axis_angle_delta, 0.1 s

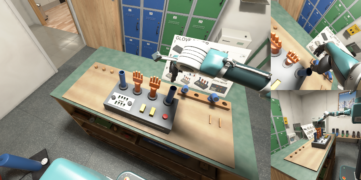R 563 31 253, 6 0 -100, 97 22 6, 42, tips 15 19 124, 24 76 125, 6 75 125, -10 40 66, -22 40 58. Base. Camera 123 27 659, 56 25 -79, 40 -92 0

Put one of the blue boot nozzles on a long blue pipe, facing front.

position: 2.1 -4.8 -2.1; rotation: -0.16 -0.14 0.98 14.9; gripper: 4.2; thumb: 0.0 -0.1 0.0; index: 0.0 0.0 0.0; middle: 0.0 0.0 0.0; ring: 0.0 0.0 0.0; little: 0.1 0.0 0.1
base: 0.0 0.0 0.0
